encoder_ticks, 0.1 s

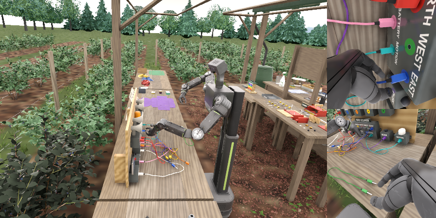R joints 50 115 -79 115 -25 56 147, 275 -372 1021, -36 66 -66, 93 34 -17, 11, tips 13 22 104, 13 56 105, 6 36 63, -8 34 56, -18 33 50. L joints 36 19 -33 79 47 -56 153, 659 78 907, 67 -73 -13, 0 -17 99, 12, tips 12 -22 104, 13 -57 105, 5 -36 62, -8 -34 55, -18 -33 49. Torso joints 760. Base. Camera 650 1736 1739, -7 -93 -35, -100 6 5
2617,3353,1148,3354,1763,2688,3720,11,13,22,104,13,56,105,6,36,63,-8,34,56,-18,33,50,2455,2269,1671,2941,2580,1408,3789,12,12,-22,104,13,-57,105,5,-36,62,-8,-34,55,-18,-33,49,760,0,0,2048

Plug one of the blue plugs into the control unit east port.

2617,3354,1148,3356,1763,2688,3720,11,13,22,104,13,57,105,6,36,63,-8,34,56,-17,33,50,2448,2287,1677,2962,2586,1401,3787,11,13,-22,104,12,-57,105,5,-36,62,-8,-34,58,-18,-33,49,760,0,0,2048
